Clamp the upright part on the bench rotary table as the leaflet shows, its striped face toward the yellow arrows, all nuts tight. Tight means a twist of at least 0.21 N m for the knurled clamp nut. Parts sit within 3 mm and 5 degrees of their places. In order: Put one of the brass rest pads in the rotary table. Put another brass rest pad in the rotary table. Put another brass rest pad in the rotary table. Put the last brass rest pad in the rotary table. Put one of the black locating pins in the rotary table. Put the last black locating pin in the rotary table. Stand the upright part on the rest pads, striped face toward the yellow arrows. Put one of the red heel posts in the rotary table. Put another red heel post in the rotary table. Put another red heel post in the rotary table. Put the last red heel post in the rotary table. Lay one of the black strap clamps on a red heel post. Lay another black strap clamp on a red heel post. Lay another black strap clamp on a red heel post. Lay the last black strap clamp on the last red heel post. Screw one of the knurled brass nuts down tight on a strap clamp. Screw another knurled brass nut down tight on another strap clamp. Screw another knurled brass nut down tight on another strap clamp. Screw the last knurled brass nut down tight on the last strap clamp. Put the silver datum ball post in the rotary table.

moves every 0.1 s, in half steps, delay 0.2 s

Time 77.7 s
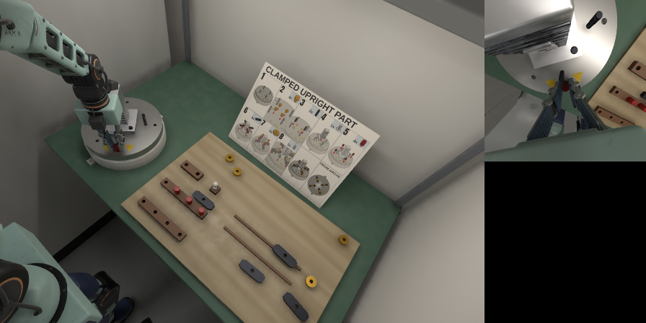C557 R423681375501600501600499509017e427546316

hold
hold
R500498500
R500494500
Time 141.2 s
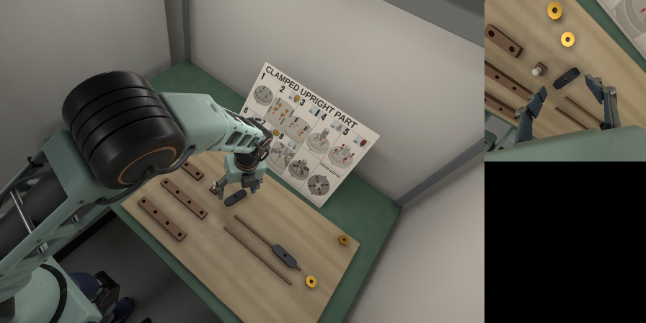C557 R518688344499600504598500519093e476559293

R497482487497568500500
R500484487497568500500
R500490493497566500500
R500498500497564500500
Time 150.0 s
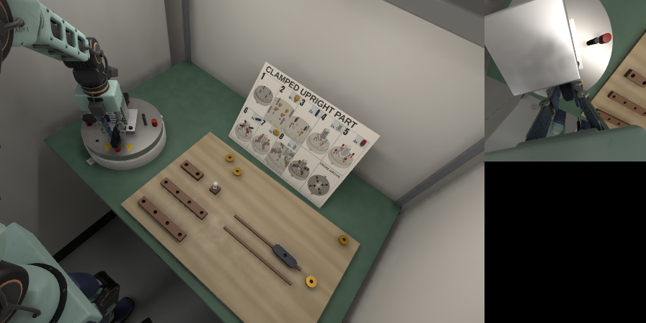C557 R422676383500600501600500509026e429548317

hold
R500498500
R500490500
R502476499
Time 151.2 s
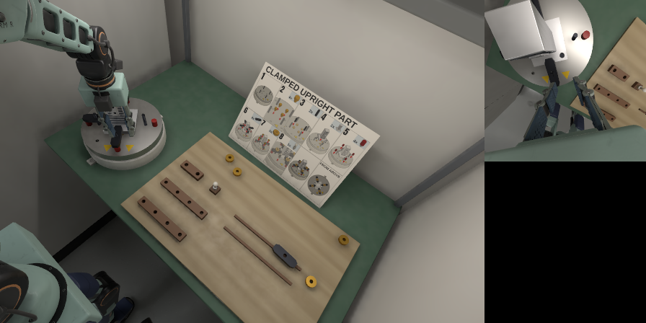C557 R433664375500600501599500514041e432541305

R601508435499484498500
R602510436499482498500
R601512435497482500500
R602512436499484498500
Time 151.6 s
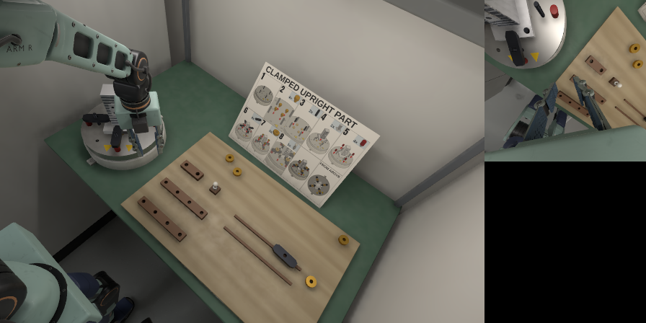C557 R456665361500600502596499527041e439538296

R602512436500484500500
R604512435500484500500
R602514436499484498500
R601514437499484498500
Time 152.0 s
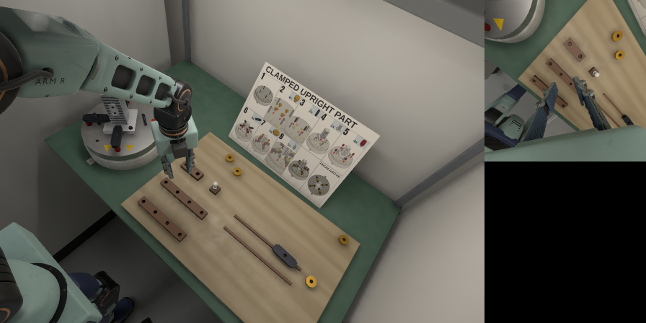C557 R479668347500600501592499539041e447538290

R601516437499482498500
R604516438499482498500
R601516437499484498500
R601518437500484497500
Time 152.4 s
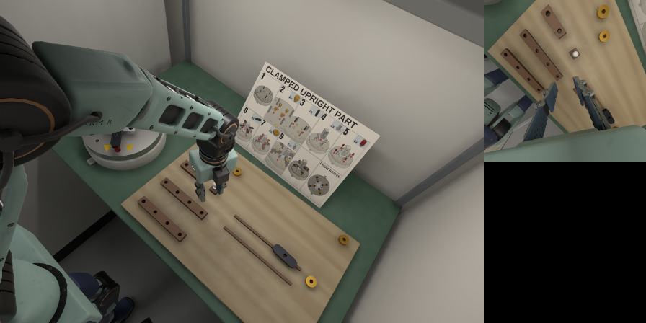C557 R502671333500600501586500551041e458542285

R602520436500484497500
R602520436500484500500
R599522439500484500500
R599524439500484497500
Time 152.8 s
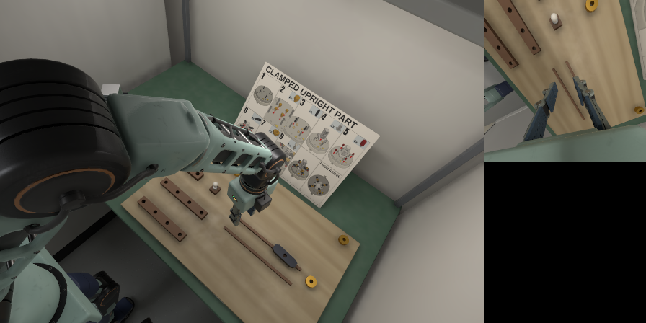C557 R524675319501600500579499561041e471548279

R591528445500486497500
R579532452500488497500
R557536466
R537536479
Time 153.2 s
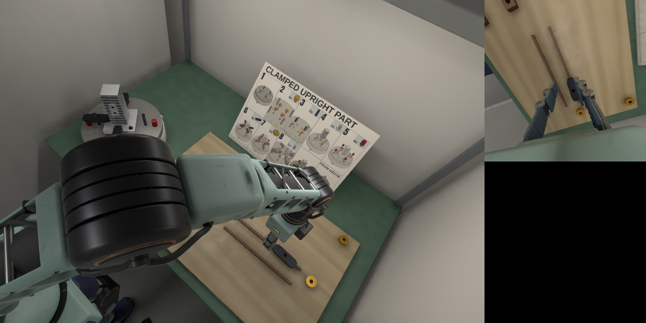C557 R546680305500600501571500570041e483559272

R517532492499498498500
R504524499
R498512501
hold
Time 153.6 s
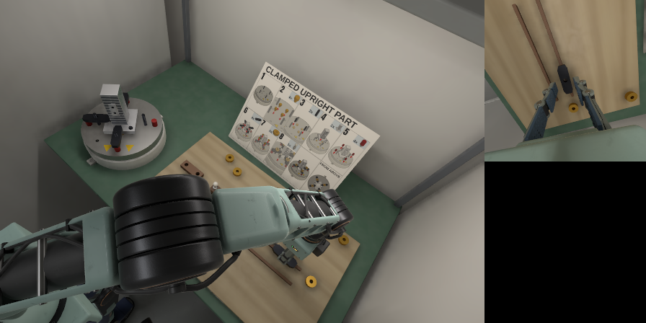C557 R555688300500600500568500573041e490567270

hold
hold
hold
R498510501
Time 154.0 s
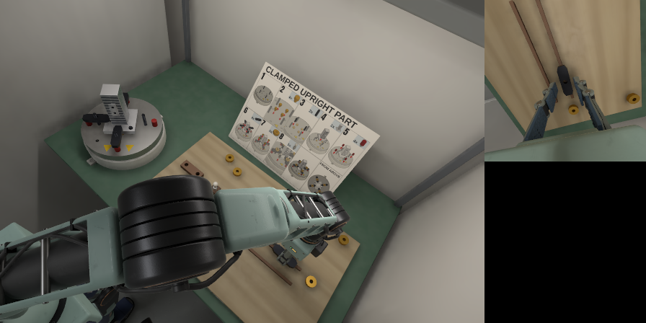C557 R555690300501600500568499573041e490568270

R500522503
R500526503
R500524500
R499514498
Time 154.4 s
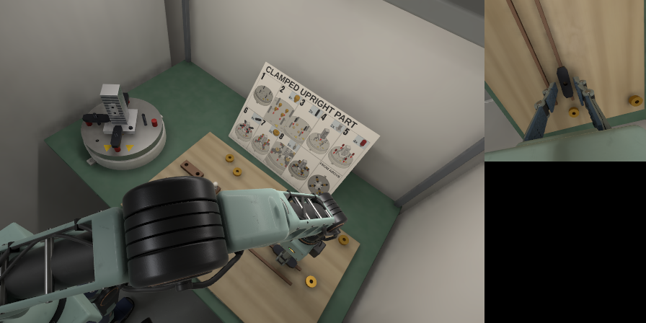C557 R555693300501600500568500573041e491569271

hold
hold
R501500502
hold
hold
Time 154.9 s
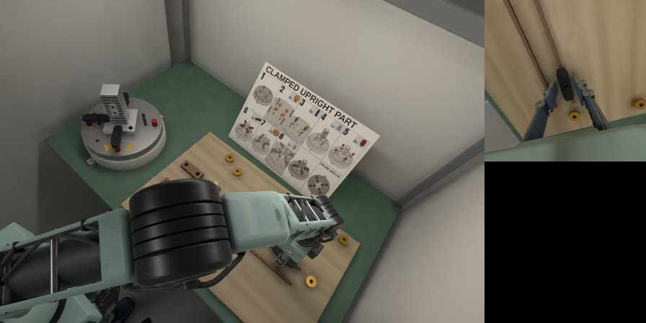C557 R555695300501600500568499573041e492571271

hold
R500500500500500500460
hold
hold
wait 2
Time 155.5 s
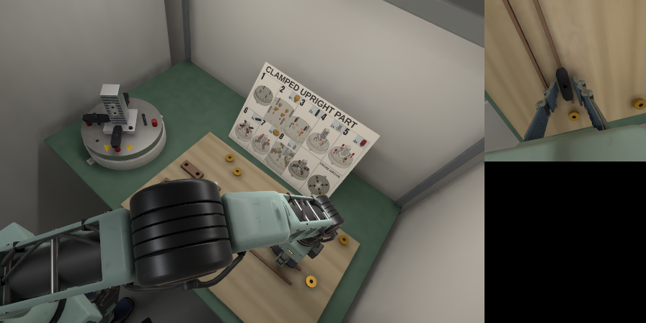C557 R555695300501600500568499573033e492571271

hold
R500492500
R500474500
R490458507
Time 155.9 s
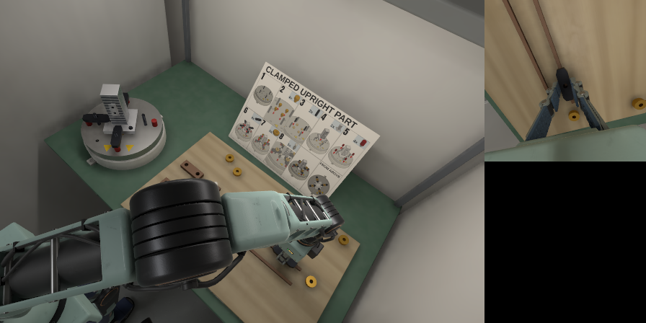C557 R555695300501600500568499573026e492571271

R476450521500496500500
R455452543500490500500
R434456561500484500500
R419462572500482500500
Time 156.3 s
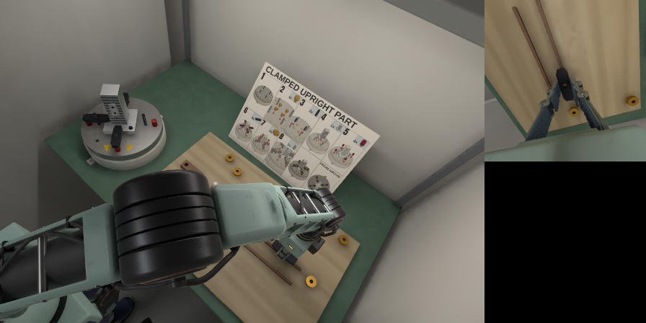C557 R552688302501600500567499574026e489565271

R415466576498482501500
R414470579500480503500
R414472579501480502500
R415474576501482502500
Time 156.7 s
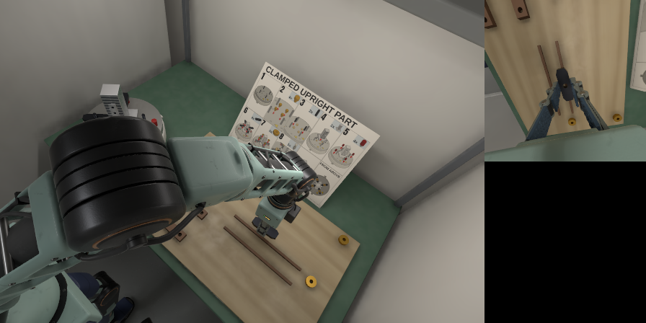C557 R536679317502600500557499582026e479555277

R416476578500482503500
R414476579498482501500
R414476579500482500500
R411476578501480502500
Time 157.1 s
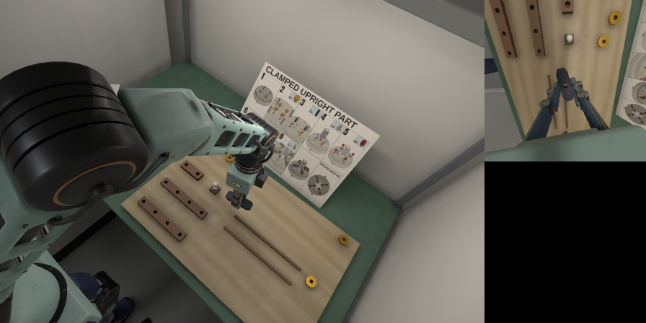C557 R517674335501600500545499589026e470549283

R414478579501480502500
R414478579501482502500
R414478579500482500500
R414480579500480500500
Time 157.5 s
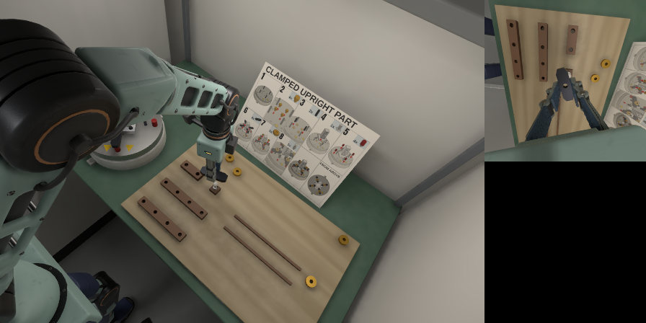C557 R497669352501600501531499595026e463546290

R411480581501480502500
R413482577501482502500
R415482576501482502500
R414484579500482500500
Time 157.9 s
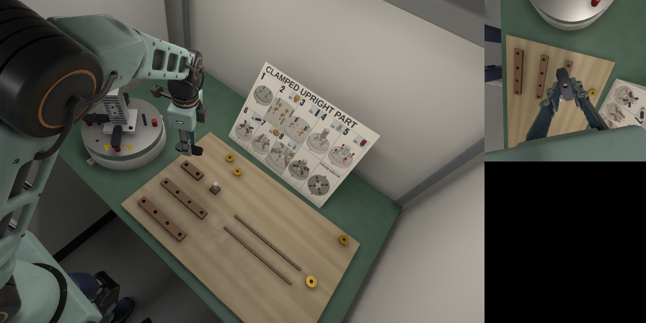C557 R478664370501600500517499599026e457547299

R413486580502482499500
R410490577503480500500
R415492573501482502500
R426502565501486502500
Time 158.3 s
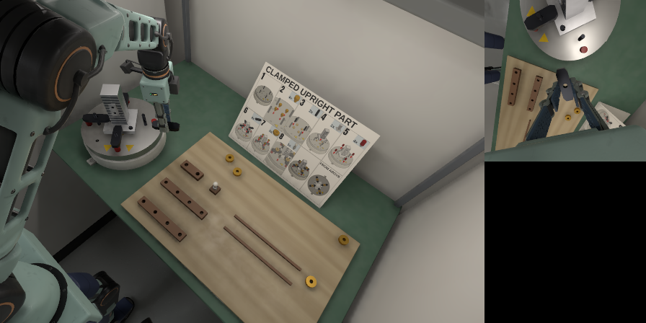C557 R458661387501600500503500600026e452550309

R439512549502492499500
R459520529502496499500
R481524512
R497524502
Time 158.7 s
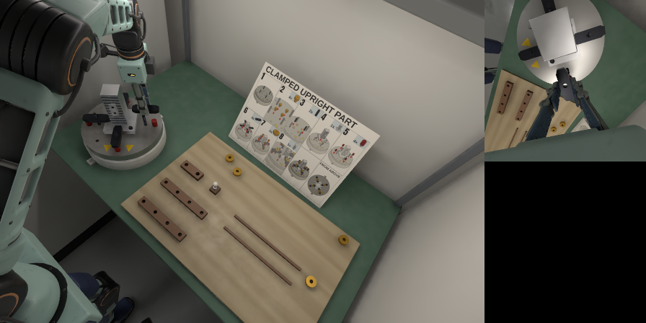C557 R442662401501600500492500600026e447557320

R500518500
R500512500
hold
R502500499
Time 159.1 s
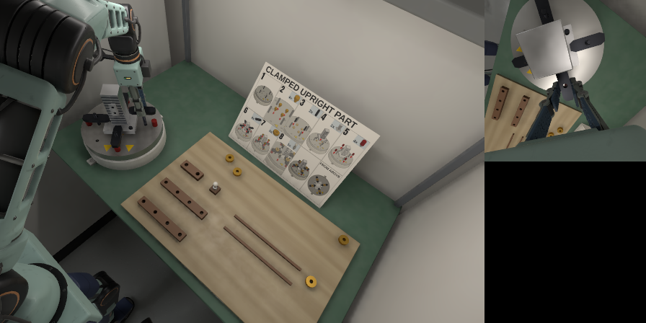C557 R439666403500600501492499600026e446559323

hold
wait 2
R499500498
R499504498
R499506498
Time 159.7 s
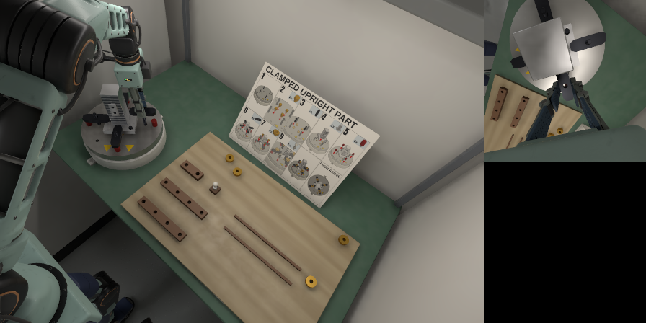C557 R439667403501600501492499600026e446559323

R499508498
R500510500
R500510500
R500510500
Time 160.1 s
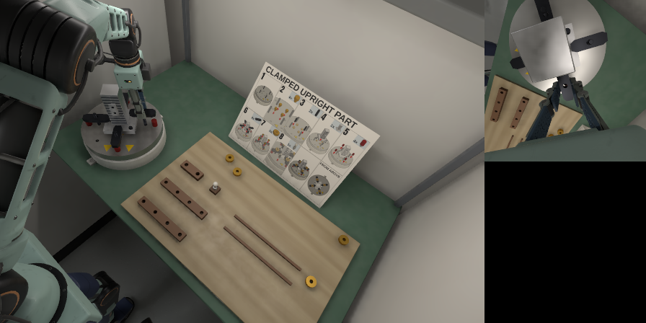C557 R439669402501600501492499600026e446560323

R499508498
R499508498
R500510500
R500510500
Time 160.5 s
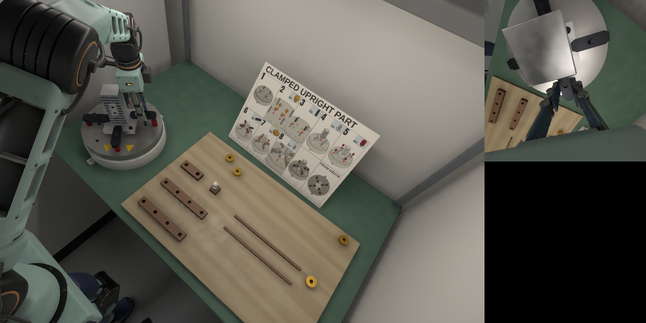C557 R439671402501600501492499600026e446560324

R500510500
R500510500
R500510500
R500508500
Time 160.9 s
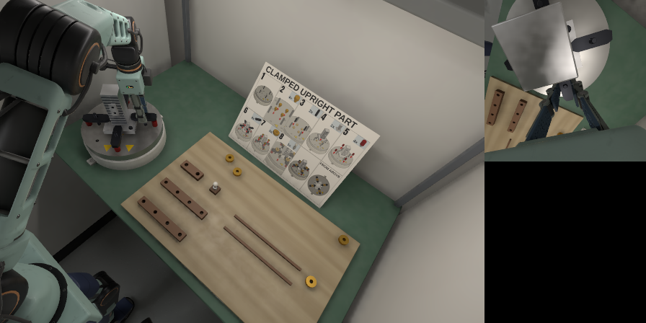C557 R439674402501600501492499600026e447561325

R499508498
R500506500
R500504500
hold
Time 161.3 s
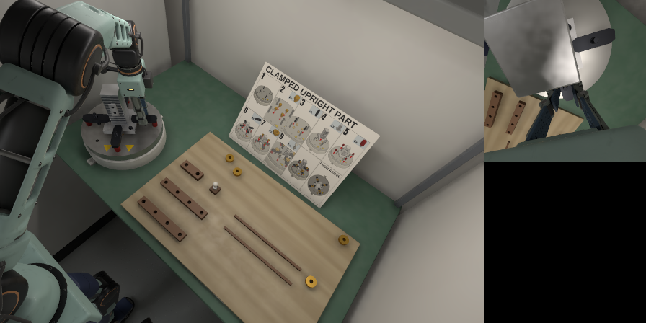C557 R439676402501600501492499600026e447562326

hold
R500500500
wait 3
R500500500500500500519
hold
hold
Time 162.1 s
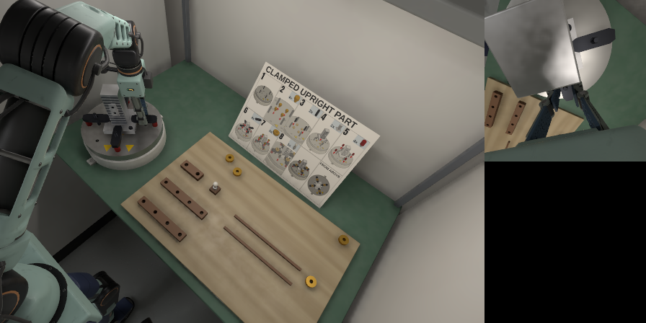C557 R439676402500600501492499600026e447562326

hold
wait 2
R500498500
R500488500
R500476500
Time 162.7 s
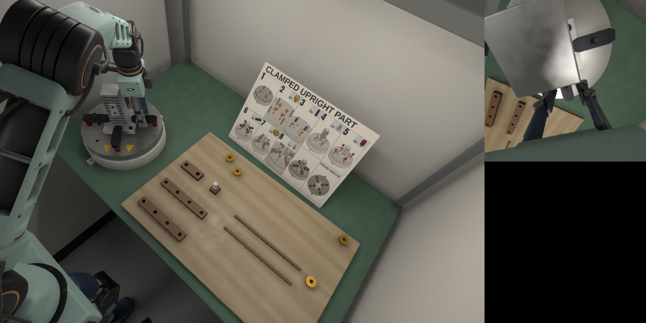C557 R439676402500600501492499600045e447562326

R500462500
R504456499
R521460494
R545472490
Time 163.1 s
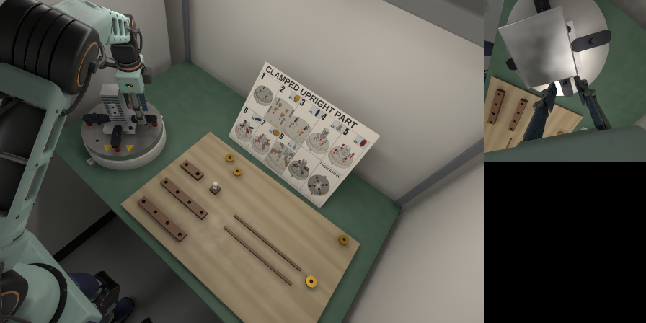C557 R439671402501600501492499600045e446560324

R575490483
R599504477500498500500
R606516474
R608522473
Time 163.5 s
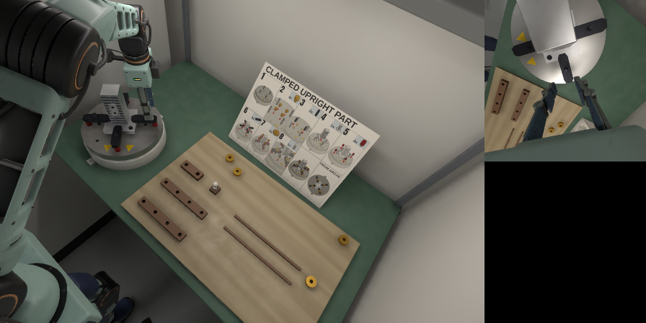C557 R449665400501600501492499600045e450558320

R608526473
R606528471500498500500
R605532472
R606534474
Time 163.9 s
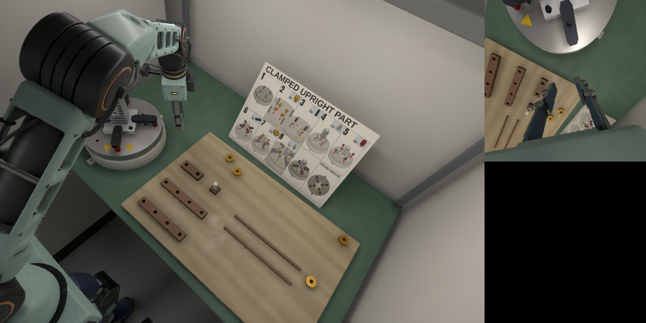C557 R473669394501600501491499600045e460561315

R603536473
R599538474
R589542477
R569544482499498498500
